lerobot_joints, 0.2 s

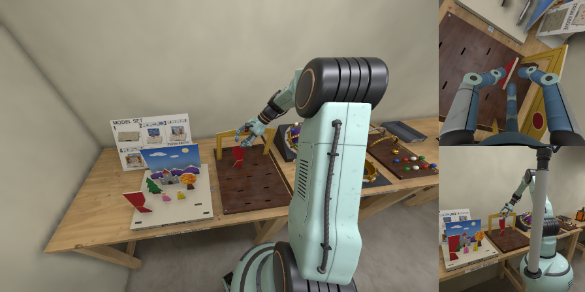R joints 30 29 95 38 67 -36, 492 -133 199, 16 53 -83, 97 -26 2, 25, tips 0 -20 147, 18 10 147, -18 10 146. Torso joints 319. Base. Camera 43 178 700, 65 -28 -70, -39 -92 0
{"j1.pos": 30.5, "j2.pos": 29.0, "j3.pos": 94.8, "j4.pos": 37.9, "j5.pos": 67.1, "j6.pos": -35.6, "grip.pos": 18, "thumb_x.pos": 0.0, "thumb_y.pos": -20.1, "thumb_z.pos": 146.8, "index_x.pos": 17.9, "index_y.pos": 10.3, "index_z.pos": 146.6, "middle_x.pos": -18.1, "middle_y.pos": 10.3, "middle_z.pos": 146.5, "t1.pos": 319.1, "forward.pos": 0.0, "left.pos": 0.0, "turn_left.pos": 0.0}

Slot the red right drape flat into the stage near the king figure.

{"j1.pos": 30.4, "j2.pos": 30.6, "j3.pos": 95.9, "j4.pos": 38.7, "j5.pos": 64.7, "j6.pos": -37.5, "grip.pos": 12, "thumb_x.pos": 0.0, "thumb_y.pos": -15.3, "thumb_z.pos": 146.8, "index_x.pos": 14.0, "index_y.pos": 7.9, "index_z.pos": 146.6, "middle_x.pos": -14.2, "middle_y.pos": 8.4, "middle_z.pos": 146.4, "t1.pos": 319.1, "forward.pos": -0.1, "left.pos": 0.1, "turn_left.pos": 0.0}
